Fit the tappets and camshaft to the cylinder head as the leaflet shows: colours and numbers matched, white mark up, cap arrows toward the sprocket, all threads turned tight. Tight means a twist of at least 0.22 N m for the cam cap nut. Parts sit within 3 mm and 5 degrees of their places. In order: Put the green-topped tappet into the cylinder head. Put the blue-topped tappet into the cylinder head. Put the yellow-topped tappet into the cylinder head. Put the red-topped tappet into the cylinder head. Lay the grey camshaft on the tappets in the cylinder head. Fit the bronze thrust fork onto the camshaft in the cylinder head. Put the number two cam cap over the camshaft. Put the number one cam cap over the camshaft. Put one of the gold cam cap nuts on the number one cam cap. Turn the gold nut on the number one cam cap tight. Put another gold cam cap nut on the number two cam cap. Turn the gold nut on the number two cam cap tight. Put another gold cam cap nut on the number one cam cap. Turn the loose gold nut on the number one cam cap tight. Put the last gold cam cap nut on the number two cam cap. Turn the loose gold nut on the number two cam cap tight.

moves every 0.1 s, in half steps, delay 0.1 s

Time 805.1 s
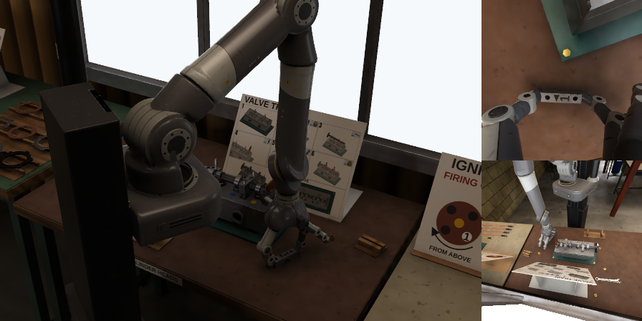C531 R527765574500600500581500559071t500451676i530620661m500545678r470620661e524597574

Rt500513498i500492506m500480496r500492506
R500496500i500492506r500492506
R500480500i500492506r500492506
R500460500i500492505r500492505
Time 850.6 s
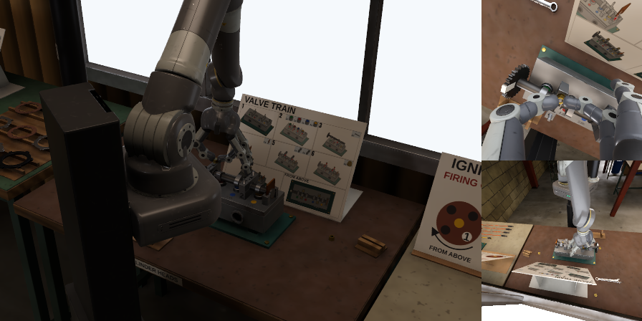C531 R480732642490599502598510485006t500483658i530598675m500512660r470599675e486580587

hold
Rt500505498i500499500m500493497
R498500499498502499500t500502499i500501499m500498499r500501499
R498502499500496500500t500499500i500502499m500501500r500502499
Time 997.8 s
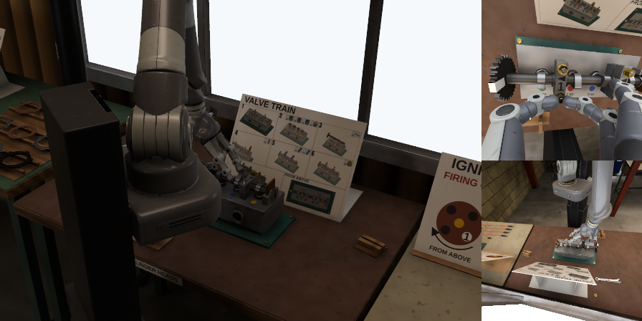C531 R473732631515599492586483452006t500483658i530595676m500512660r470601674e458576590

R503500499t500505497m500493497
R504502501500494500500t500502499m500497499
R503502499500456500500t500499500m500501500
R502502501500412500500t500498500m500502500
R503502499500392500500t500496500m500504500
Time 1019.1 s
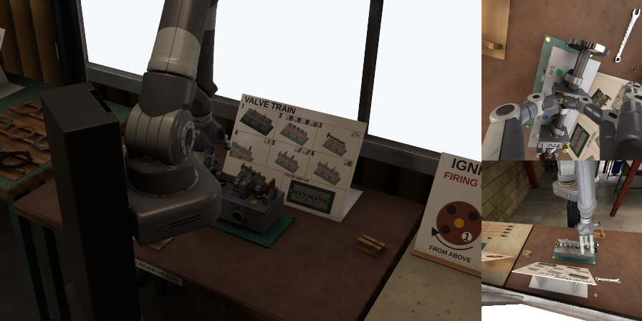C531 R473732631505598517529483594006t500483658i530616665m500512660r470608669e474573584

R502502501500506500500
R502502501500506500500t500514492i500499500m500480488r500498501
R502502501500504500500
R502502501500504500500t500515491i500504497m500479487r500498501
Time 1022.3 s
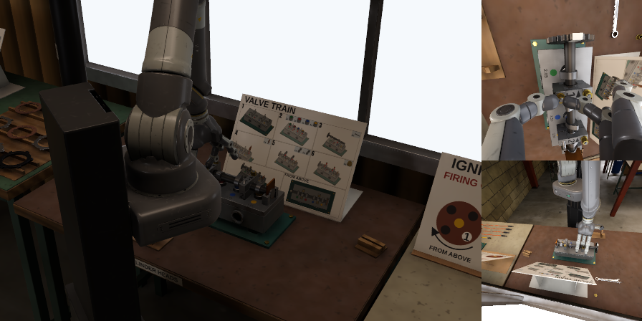C531 R473732631511599513566483573006t500483658i530603673m500512660r470595676e466573585

R503502502500532500500
R504502501500532500500
R504502501501532498500
R503502502501532498500
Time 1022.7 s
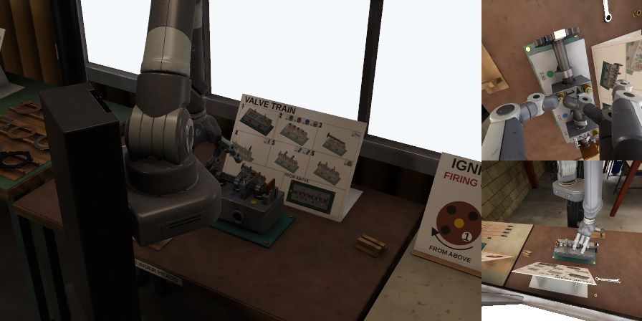C531 R473732631513599510580483558006t500483659i530603673m500512660r470595676e464573586

R503502502500532500500
R504502501500532500500
R504502501500532500500
R503502502500534500500
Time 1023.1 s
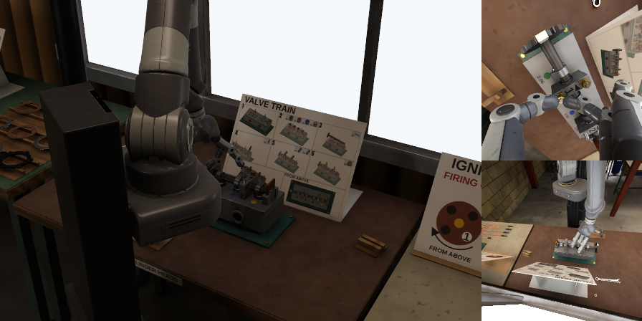C531 R473732631516599506592483537006t500483659i530603673m500512661r470595676e462574587

R503502502500534500500
R504504501500526500500
R504504501501514498500
hold
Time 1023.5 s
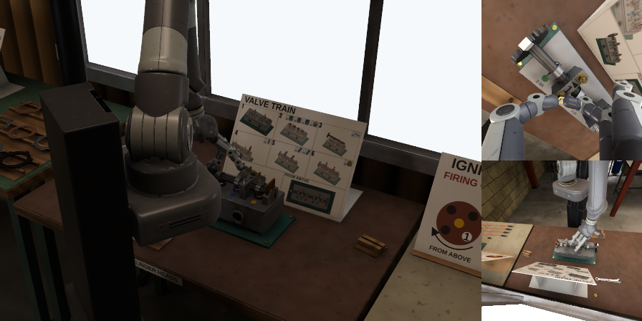C531 R473732631517599503596483521007t500483659i530603673m500513661r470595676e460574588

hold
R502500501500500500500
hold
hold
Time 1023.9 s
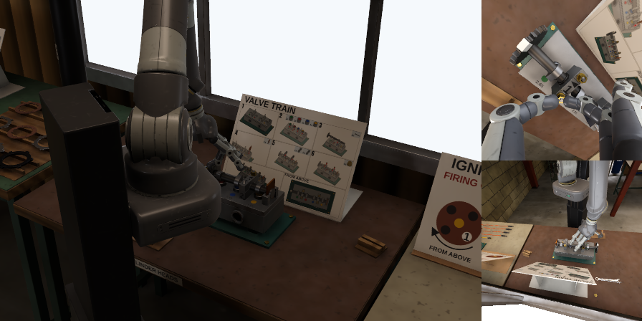C531 R473732631517599503596483521006t500483659i530603673m500513661r470595676e460574587

hold
R500500500500500500500
hold
Rt500522484m500468474
hold
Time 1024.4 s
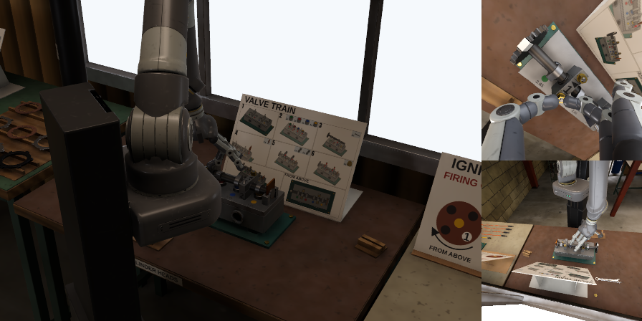C531 R473732631517599504596483521007t500483659i530603673m500513661r470595676e460574587

hold
Rt500512493i500502499m500482489
Rt500499500i500501500m500499500
Rt500498500m500501500
Rt500497500m500503500
Rt500496500i500499501m500505500
Rt500494500i500506497m500508500r500509496
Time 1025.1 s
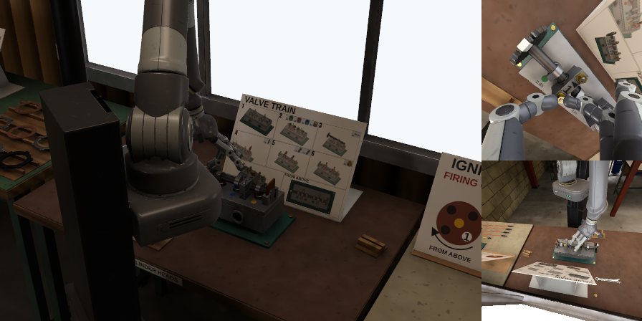C531 R473732631517599504596483521010t500481659i530604673m500514662r470595676e460574588

Rt500496499i500513491m500506499r500517491
Rt500498499i500510493r500519489
Rt500500499i500512490m500501499r500515490
Rr500512490
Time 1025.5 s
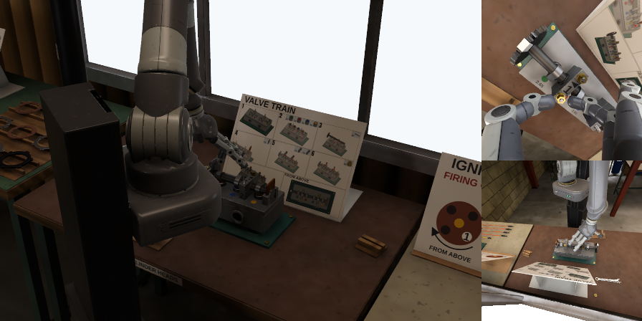C531 R473732631517599504596483521020t500477658i530612667m500521661r470612667e460574588

Rt500501500r500510492
Ri500506495r500508494
hold
Ri500505496r500501499
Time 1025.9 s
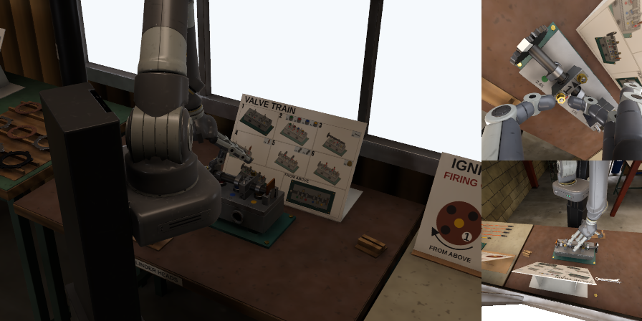C531 R473732631517599504596483521020t500478658i530615665m500520660r470624657e460574588

Ri500505496r500501499
R503492499500502500500i500505496
R504480501500504500500i500505496r500503497
R503468499i500505495
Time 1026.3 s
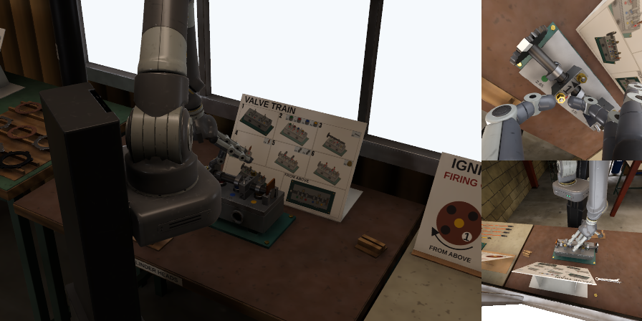C531 R473730631517598503597483520019t500478658i530620661m500520660r470623659e460573586

R501460498i500504496
R501468498i500504496r500503497
Ri500503497
R500498500
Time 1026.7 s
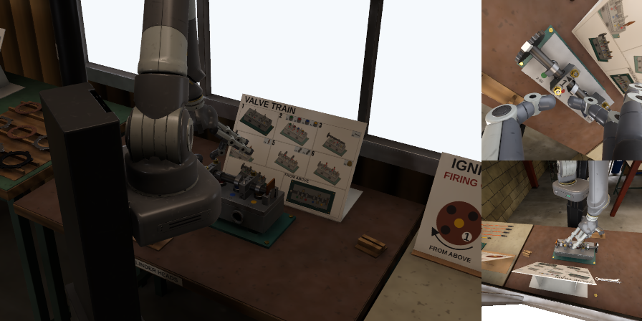C531 R474724631517598504597483519019t500478658i530620661m500520660r470622659e461569581

hold
Ri500503497
Ri500503497
Ri500503497 B501500501
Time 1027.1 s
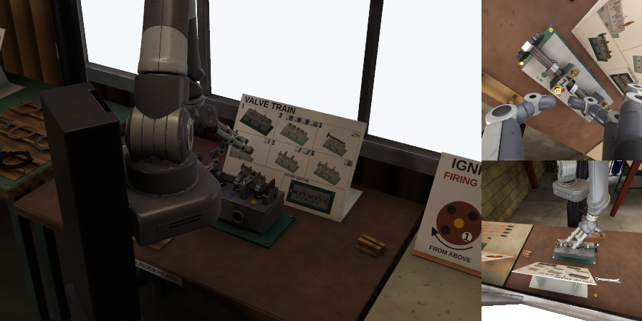C531 R473724631517599503597483519019t500478658i530618663m500520660r470622659e461569581

Ri500507494 B506500511
B514500528
R501500503i500508493 B521501543
R501500503i500503497 B524501549
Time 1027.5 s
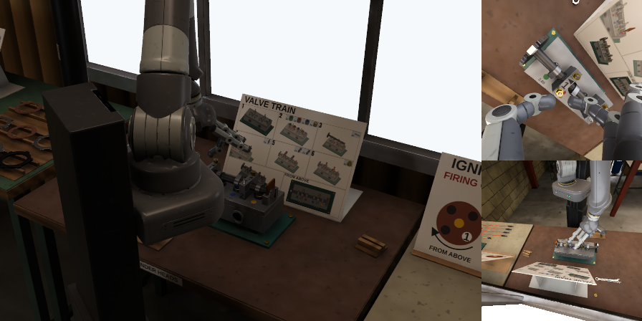C531 R469724636517599505595483527019t500478658i530624658m500520660r470622659e461569585

B522501544
B516500530
hold
R501500498
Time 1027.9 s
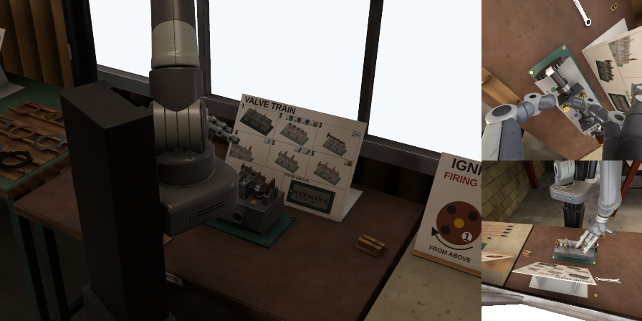C531 R464724642516599506592483536019t500478658i530625657m500520660r470622659e460569590

hold
hold
hold
hold
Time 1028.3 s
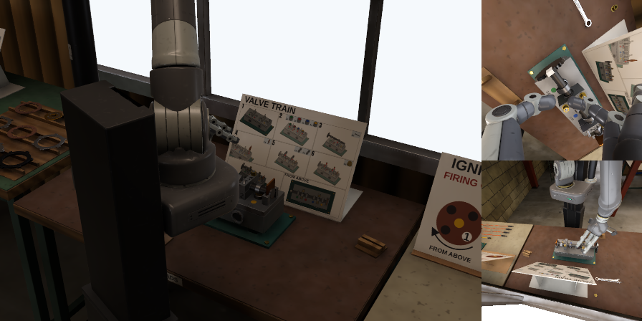C531 R464724641516599506592483536019t500478658i530625657m500520660r470622659e460569590

hold
R499488509498488499500t500497500m500503500
R498476525496474499500
R495476550494466501500t500497500
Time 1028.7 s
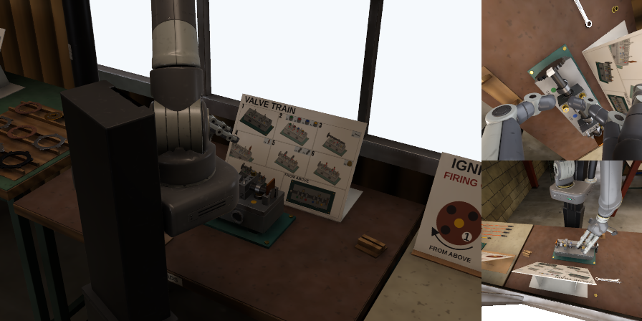C531 R463721644516599506588483545023t500476658i530625657m500522660r470622659e462569589

R494484573493462500500
R493492589492458497500
R491498598492452497500
R496506599493444496500
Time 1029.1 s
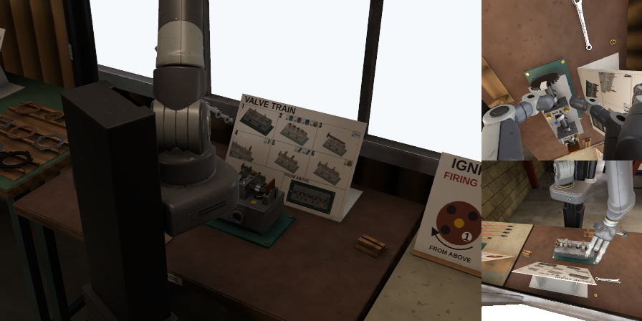C531 R462719659515599505572485568025t500475658i530625657m500523660r470622659e467575597

R504516597493440496500
R514526594495438494500
R523536591496438492500
R530544583496440492500
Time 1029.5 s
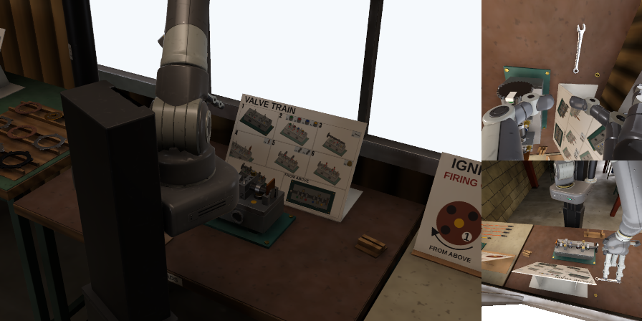C531 R463723681517598507533488593025t500475658i530625657m500523660r470622659e472588609

R538552576497444493500
R545558569500450493500
R547560563500456493500
R548562557502462494500
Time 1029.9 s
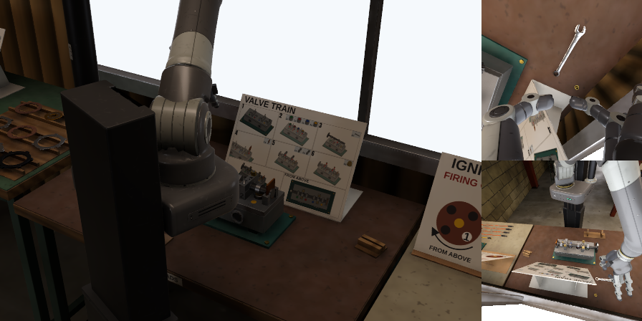C531 R473737699519598511489491599025t500475658i530625657m500523660r470622659e477604619

R549564553503468495500
R550560544502478497500
R544554535502488497500
R538544519
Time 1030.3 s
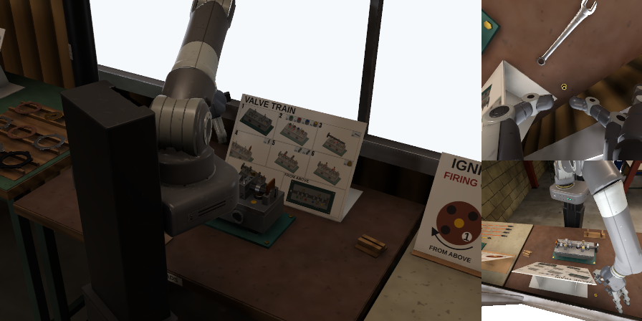C531 R483750708519597514470492595025t500475658i530625657m500523660r470620661e482619624

R543536515r500503497
R540536513r500504496
R533536513494512501500r500504496
R518528510
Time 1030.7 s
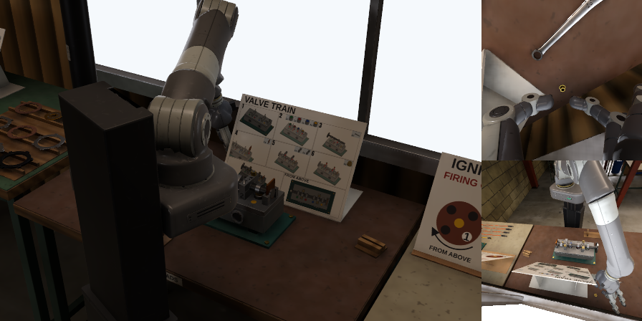C531 R489757710519597517468490594026t500474658i530625657m500523660r470619662e484624625

R498516499
R492506497r500505495
R496508499
hold
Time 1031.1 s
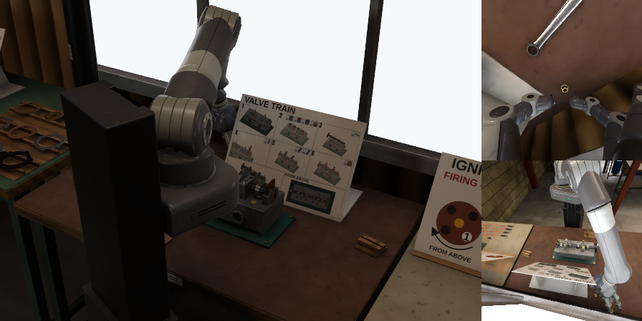C531 R488760710519597515471491595026t500474658i530625657m500523660r470619662e484627626

R501502498
Rr500505496
R500500500
hold
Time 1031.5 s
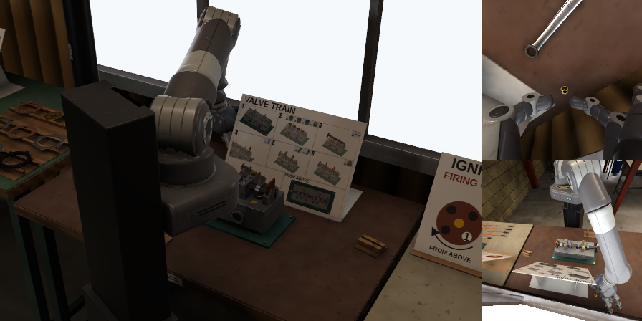C531 R488760710519597515472491595026t500474658i530625657m500523660r470620661e484628626

Rr500504496
R500502500
R504510508
R509522516r500504496
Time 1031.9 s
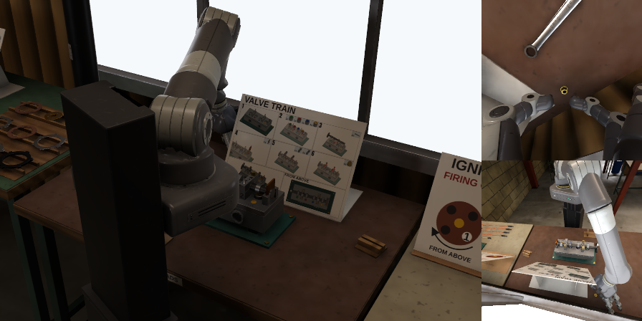C531 R489761711519597515472491595026t500474658i530625657m500523660r470621660e484629626

R509532518
R507536514
R503530509
R502522504
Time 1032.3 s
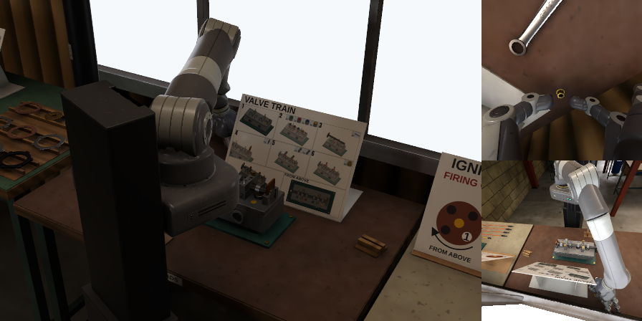C531 R490768714519597514472492596026t500474658i530625657m500523660r470622660e483638628

R500512500
hold
hold
hold
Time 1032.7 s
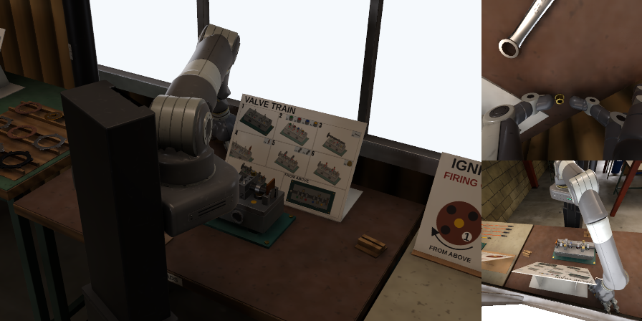C531 R490770714519597515472491595026t500474658i530625657m500523660r470622660e483640628

Rt500504501m500495500r500503497
Rt500505501
Rt500505500m500495499
Rt500504500m500494500
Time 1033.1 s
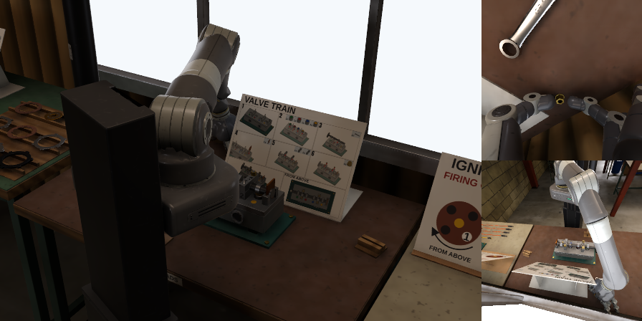C531 R490770714519597515472491595017t500478658i530625657m500519660r470621660e483640628

Rt500503500m500495500
Rt500503500m500495500
Rt500504500m500495500
Rt500504500m500495500
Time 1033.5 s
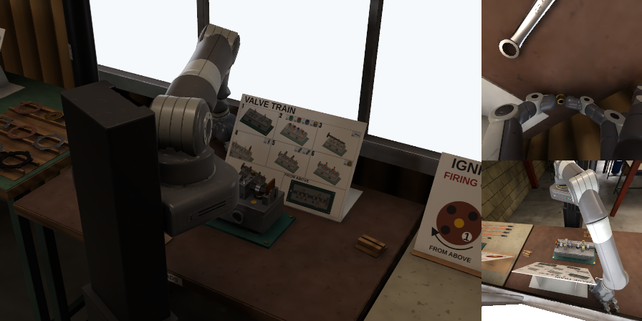C531 R490770714519597515472491595009t500481658i530625657m500513660r470621661e483640628

Rt500500499m500499499
Rt500501498i500497503m500496497r500502498
R500498500t500502498i500493506m500495497r500498501
R498482499i500493506r500496503
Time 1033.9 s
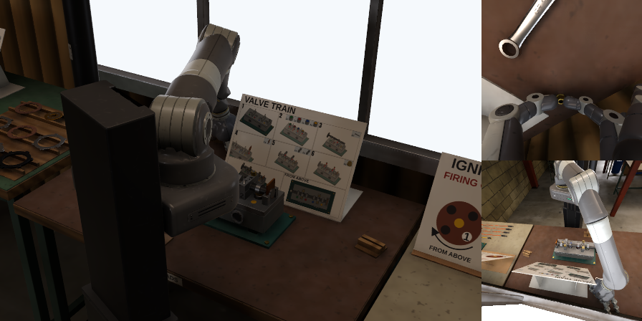C531 R490769714519597515472491595006t500482657i530621661m500511659r470617664e483639628

R493464496t500503499i500492506m500495498r500496503
R472448488t500504499i500492506m500495498r500498502e496448495
R449444475i500492506r500498501
R436438466t500504498i500492505r500498501
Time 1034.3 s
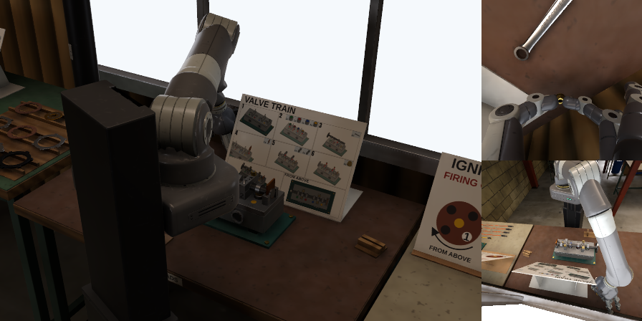C531 R484760711519597515472491595006t500482658i530613667m500511660r470611668e482628626

R437432457t500504498i500492505m500494497r500497502
R451426447498502499500i500492505r500493504
R471422436497504501500i500492505
R490422430497504501500
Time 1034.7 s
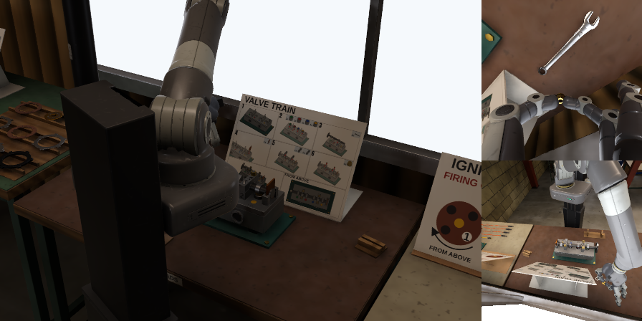C531 R473744700519597515473490596006t500483658i530603673m500511660r470605672e476608621

R503424427497504501500i500496502r500495503
R508430424497504501500r500495503
R515436418497506501500
R522444414497508501500i500498501r500498501
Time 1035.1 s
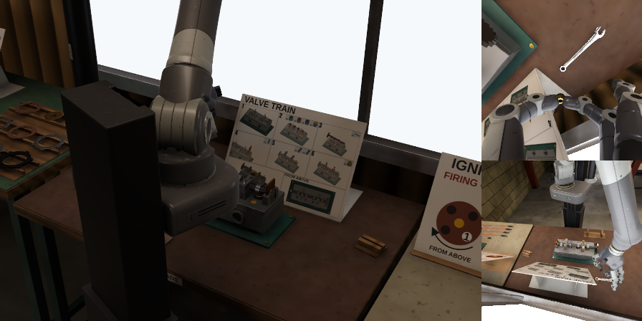C531 R475727681520597515476490597006t500483658i530599675m500511660r470599675e477588609

R529454408497508501500
R531466405498508499500
R535474403498508499500e511448442
R538482402497508501500
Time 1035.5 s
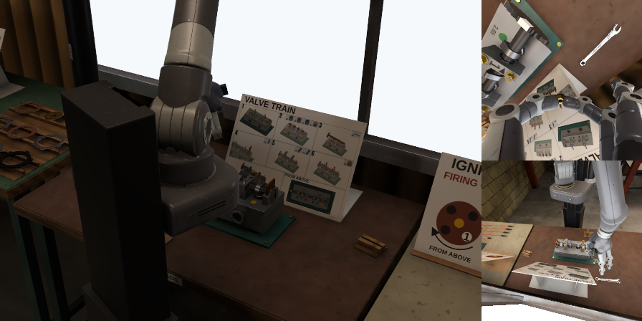C531 R482720660521597514482490598006t500483658i530598676m500511660r470599675e478574595

R542490403497508501500
R542494403497508501500
R542496403498508499500
R542496403498508499500
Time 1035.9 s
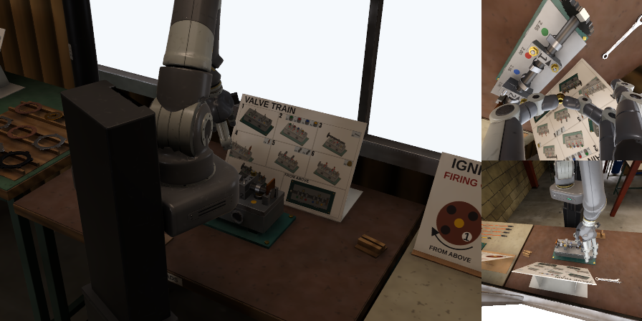C531 R490719641521597513487490599006t500483658i530598676m500511660r470599675e479565583

R540496406497506501500
R537496414497506501500
R533496423
R527498436498504499500
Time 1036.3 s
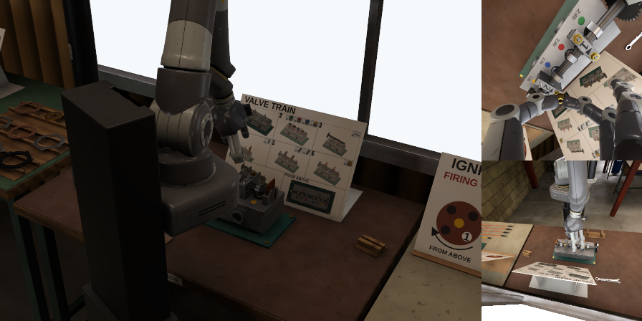C531 R499717620521597511491491599006t500483658i530598676m500511660r470599675e478560574

R519500450500504500500
R511510473
R503522492498502499500
R500524500
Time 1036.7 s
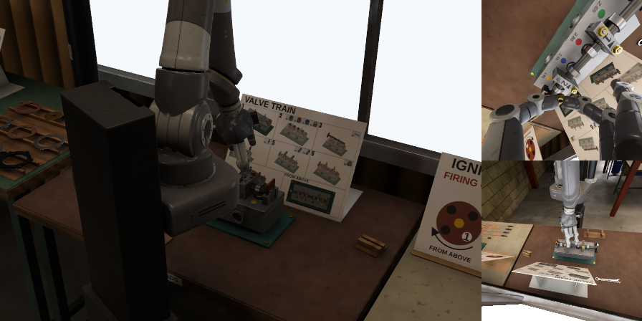C531 R501720615521597511493491599006t500483658i530598676m500511660r470599675e477560574

R501518503498500499500
R500510500
R501506498
R500504500
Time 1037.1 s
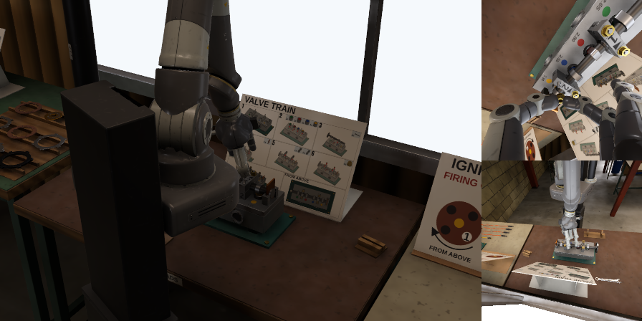C531 R501723615522597510493491599006t500483658i530598676m500511660r470599675e476562578

hold
R500502500
hold
hold
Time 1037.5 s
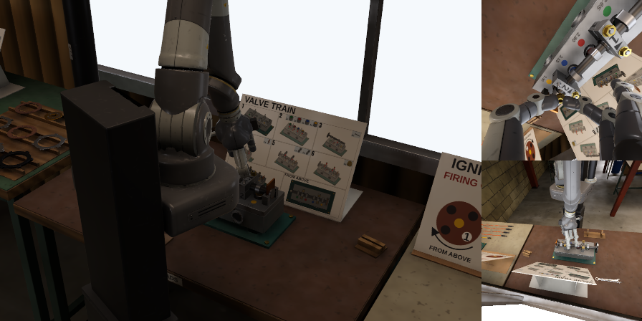C531 R501723615522597510493491599006t500483658i530598676m500511660r470599675e475562579

hold
R500502500
R500506500
R498510499502500501500
